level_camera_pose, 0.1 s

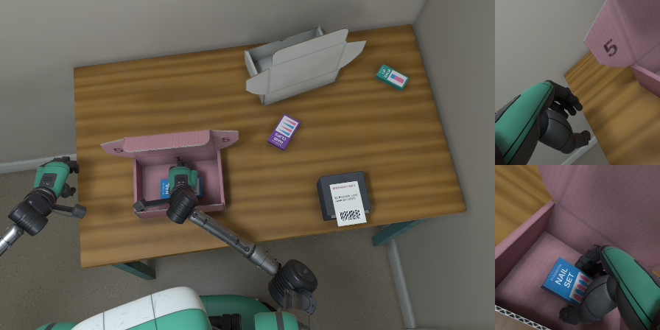R -198 1291 358, -9 100 -2, -9 1 100, 75, tips 15 3 125, 21 90 126, 4 95 125, -13 91 122, -28 92 108. L -457 1189 352, 1 98 18, -3 18 -98, 35, tips 15 -22 125, 21 -72 125, 4 -72 126, -13 -72 122, -27 -74 109. Base. Camera 2111, 0 95 31, 100 0 0
R450823339491600498491501600075t500500500i500500500m500500500r500500500l500500500 L386797338501598518497518402035t500500500i500500500m500500500r500500500l500500500 B500500500

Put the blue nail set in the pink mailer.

R450822339491600498491501600074t500501500m500497500 Lm500499500
